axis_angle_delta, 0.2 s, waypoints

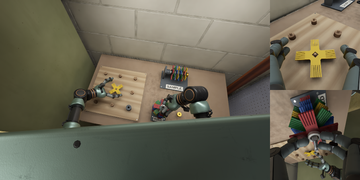R 305 -173 128, 8 39 -92, -88 46 11, 18, tips 0 -20 130, 12 17 131, -12 13 130. L 485 103 52, 43 -77 -47, -89 -44 -9, 114, tips 0 66 146, 12 -65 147, -12 -65 147. Base. Head -4 66. Camera 112 -4 809, 41 -3 -91, -7 -100 0

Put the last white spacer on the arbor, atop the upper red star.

right position: 0.1 0.0 -0.1; gripper: 1.5; thumb: 0.0 0.3 -0.1; index: 0.0 -0.2 0.0; middle: 0.0 0.0 0.0
left position: 0.0 0.1 -0.6; rotation: 0.01 0.13 0.99 0.5; gripper: 11.4; thumb: 0.0 0.0 0.0; index: 0.0 0.1 0.0; middle: 0.0 0.0 0.0
base: 0.0 0.0 0.0
head: 0.2 0.0
